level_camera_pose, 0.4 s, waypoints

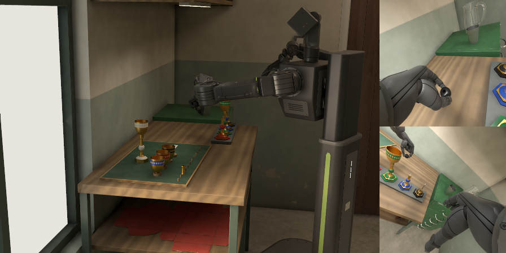R 451 365 2628, 0 100 0, -90 0 43, 81, tips 13 -10 103, 18 89 104, 3 90 105, -11 90 102, -24 88 86. L 59 502 2461, 22 96 19, 66 0 -75, 10, tips 13 -24 104, 13 -55 105, 5 -38 52, -9 -35 47, -18 -35 43. Base. Camera 1394, 0 23 97, 100 -1 0
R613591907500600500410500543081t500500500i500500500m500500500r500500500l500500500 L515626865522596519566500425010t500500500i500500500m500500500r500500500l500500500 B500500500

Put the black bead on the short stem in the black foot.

L546621898518596523578500438000t501486496i502513495
